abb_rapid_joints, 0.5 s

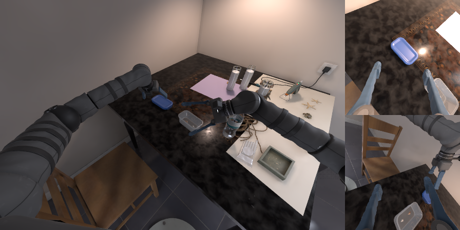R joints 58 44 -64 105 -91 59 -103, 522 -10 989, 6 85 -52, 73 31 61, 124. L joints 69 31 -66 77 75 -85 71, 751 201 927, 53 -5 -85, 5 -100 8, 124. Camera 101 10 1429, 70 9 -71, 12 -99 0
T_ROB_R: MoveAbsJ [58.5,43.7,-63.5,104.8,-90.9,58.5,-103.1], vmax, fine, tool0;
T_ROB_R: g_MoveTo 124.0;
T_ROB_L: MoveAbsJ [68.7,31.3,-66.5,77.2,74.9,-84.7,71.5], vmax, fine, tool0;
T_ROB_L: g_MoveTo 124.0;

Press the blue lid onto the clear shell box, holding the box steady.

T_ROB_R: MoveAbsJ [38.8,44.7,-54.7,100.9,-84.5,34.5,-81.0], vmax, fine, tool0;
T_ROB_L: MoveAbsJ [64.1,21.6,-68.7,61.9,51.0,-59.9,61.0], vmax, fine, tool0;
T_ROB_L: g_MoveTo 84.0;
